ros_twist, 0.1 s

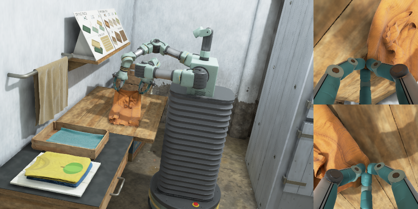R 616 -118 904, 22 1 -97, 51 -85 11, 1, tips 0 -8 147, 8 6 148, -7 6 147. L 441 -136 902, 31 2 -95, 23 97 10, 3, tips 0 9 147, 8 -5 147, -8 -6 148. Base. Camera 106 1920 1593, 9 -93 -35, -98 -14 11

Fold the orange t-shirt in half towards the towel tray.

right_twist: {linear: {x: -0.012, y: 0.049, z: 0.063}, angular: {x: -0.13, y: -0.15, z: -0.04}}
right_gripper: {position: 0.037}
right_thumb: {thumb_x: 0.000, thumb_y: 0.000, thumb_z: 0.000}
right_index: {index_x: 0.000, index_y: 0.000, index_z: 0.000}
right_middle: {middle_x: 0.000, middle_y: 0.000, middle_z: 0.000}
left_twist: {linear: {x: -0.017, y: 0.046, z: 0.059}, angular: {x: -0.13, y: -0.14, z: -0.04}}
left_gripper: {position: 0.035}
left_thumb: {thumb_x: 0.000, thumb_y: 0.000, thumb_z: 0.000}
left_index: {index_x: 0.000, index_y: 0.000, index_z: 0.000}
left_middle: {middle_x: 0.000, middle_y: 0.000, middle_z: 0.000}
cmd_vel: {linear: {x: 0.000, y: 0.000}, angular: {z: 0.00}}
